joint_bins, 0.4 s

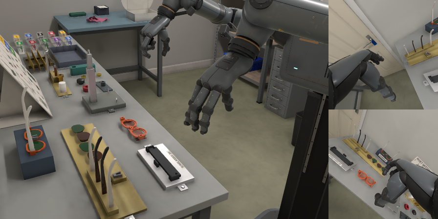R joints -46 66 59 136 80 -75 20, 377 -475 267, -2 0 -100, 100 -8 -2, 37, tips 17 7 119, 27 78 112, 6 44 75, -13 40 67. L joints 91 45 -65 91 -114 84 -115, 582 -19 292, 0 0 -100, -100 0 0, 96, tips 17 13 122, 29 -106 123, 6 -107 125, -18 -107 121. Torso joints 662. Camera 1063 381 618, -58 -67 -46, -76 64 2

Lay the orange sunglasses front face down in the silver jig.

133 160 58 109 77 175 175 41 128 140 123 127 121 128 128 128 128 128 128 128 128 128 128 128 128 128 128 255 128 128 128 128 128 128 128 128 128 128 128 128 128
